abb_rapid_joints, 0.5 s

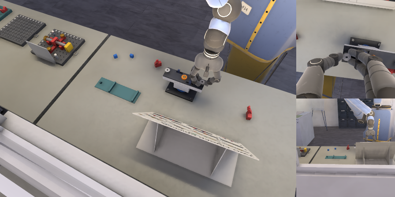R joints 136 9 -121 121 -48 28 -100, 573 76 969, 0 0 -100, 49 -87 0, 13, tips 0 -18 176, 15 17 178, -15 17 178. Torso joints 554. Base. Camera 1088 376 1746, -29 -44 -85, -77 63 -6
MoveAbsJ [136.1,9.0,-121.1,120.7,-48.4,28.2,-99.7], vmax, fine, tool0;
g_MoveTo 12.9;
Set_thumb [0.0,-18.5,176.2];
Set_index [15.2,16.7,177.9];
Set_middle [-15.2,17.1,178.0];
Set_torso [553.9];
Set_base [0.0,0.0,0.0];

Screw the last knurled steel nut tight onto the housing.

MoveAbsJ [132.5,10.8,-117.0,120.1,-54.2,27.2,-46.3], vmax, fine, tool0;
g_MoveTo 0.0;
Set_thumb [0.0,-7.8,172.3];
Set_index [15.2,9.0,174.9];
Set_middle [-15.2,8.3,175.1];
